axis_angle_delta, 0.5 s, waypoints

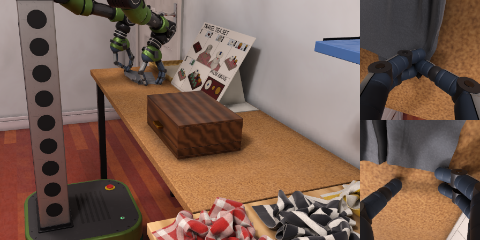R 334 39 798, 1 -12 -99, 98 21 -2, 44, tips 0 -32 145, 12 27 146, -12 31 146. L 273 261 809, 24 -7 -97, -97 -2 -24, 0, tips 0 3 140, 12 -2 147, -12 -10 142. Base. Camera -164 -1586 1263, 34 87 -35, 94 -35 3

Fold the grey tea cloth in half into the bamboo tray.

right position: 2.1 0.6 -0.2; rotation: -0.37 0.13 -0.92 0.1; gripper: 5.0; thumb: 0.0 0.0 0.0; index: 0.0 1.3 0.2; middle: 0.0 0.0 0.1
left position: 0.0 0.0 0.0; thumb: 0.0 -1.5 -0.9; index: 0.0 2.3 -1.3; middle: 0.0 0.7 -0.3
